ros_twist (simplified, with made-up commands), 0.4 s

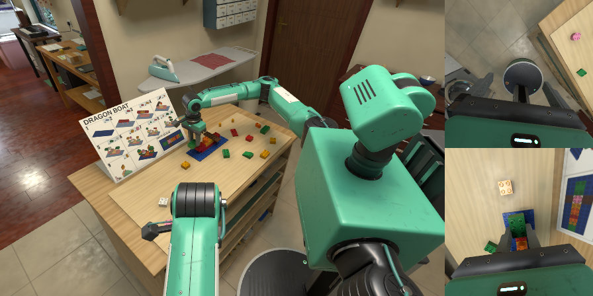R 551 -431 98, 0 1 -100, 85 -52 0, 30. L 412 176 253, 0 0 -100, 10 -99 0, 110. Base. Camera 354 414 792, 6 -76 -65, -99 -10 3

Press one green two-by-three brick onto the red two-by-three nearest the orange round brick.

right_twist: {linear: {x: -0.036, y: -0.050, z: -0.041}, angular: {x: -0.02, y: 0.00, z: -0.09}}
right_gripper: {position: 0.021}
left_twist: {linear: {x: 0.001, y: 0.000, z: 0.000}, angular: {x: 0.00, y: 0.00, z: 0.00}}
left_gripper: {position: 0.110}
cmd_vel: {linear: {x: 0.000, y: 0.000}, angular: {z: 0.000}}
